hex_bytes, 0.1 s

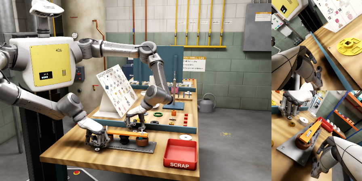R -179 525 963, 0 100 0, 97 0 -24, 19, tips 16 26 122, 18 75 123, 7 48 74, -11 45 66. L -10 525 1148, 0 100 0, 97 0 -24, 19, tips 16 -26 122, 17 -75 123, 7 -46 76, -11 -45 66. Base. Camera 1324, 0 26 96, 100 1 0

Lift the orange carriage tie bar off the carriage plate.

7FF7FD7CD800800800CEF8008008008008008008007FB80C8008008007FD7FF7D1800800800CFB800800800800800800800800800800800800800800800
